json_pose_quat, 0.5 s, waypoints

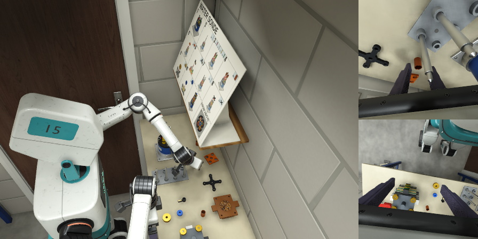R 295 -195 262, 0 0 -100, 0 100 0, 128. L 582 167 34, 36 34 -87, -68 73 0, 39. Base. Camera 280 -642 1254, 18 67 -72, 97 -25 1
{"right": {"position": [0.295, -0.195, 0.262], "rotation": [0.000, 0.000, -1.000, -0.001], "gripper": 0.128}, "left": {"position": [0.582, 0.167, 0.034], "rotation": [0.240, -0.353, 0.899, 0.097], "gripper": 0.039}, "base": [0.000, 0.000, 0.000]}

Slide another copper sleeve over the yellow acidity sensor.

{"left": {"position": [0.582, 0.167, 0.030], "rotation": [0.241, -0.350, 0.900, 0.095], "gripper": 0.000}}
